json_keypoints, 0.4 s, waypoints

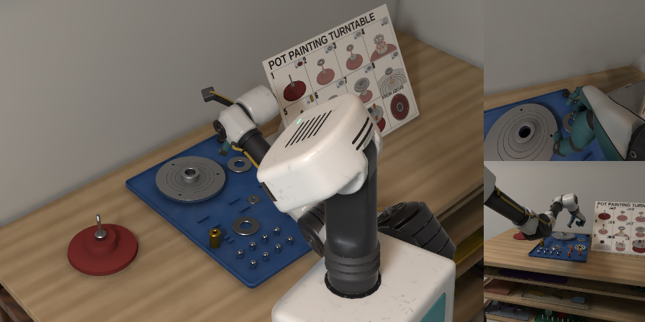R 668 -497 835, 30 21 -93, 57 -82 0, 38, tips 15 10 114, 15 83 115, 6 44 74, -10 41 66, -21 39 60. Base. Camera -288 613 1930, 49 -61 -62, -78 -63 0
{"arm": {"points": [631.4, -522.9, 946.0, 651.5, -473.3, 834.7, 684.5, -520.9, 834.6], "thumb": [15.4, 10.4, 114.1], "index": [15.4, 83.0, 115.2], "middle": [6.0, 43.6, 74.0], "ring": [-9.7, 40.5, 66.1], "little": [-20.8, 38.7, 59.9]}, "base": [0.0, 0.0, 0.000]}

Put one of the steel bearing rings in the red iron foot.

{"arm": {"points": [625.5, -558.9, 892.1, 645.2, -509.3, 780.8, 678.5, -556.3, 780.7], "thumb": [15.6, 10.5, 114.3], "index": [15.4, 83.1, 115.2], "middle": [6.1, 43.6, 74.1], "ring": [-9.8, 40.4, 66.3], "little": [-20.6, 38.8, 60.0]}, "base": [0.1, 0.1, 0.000]}
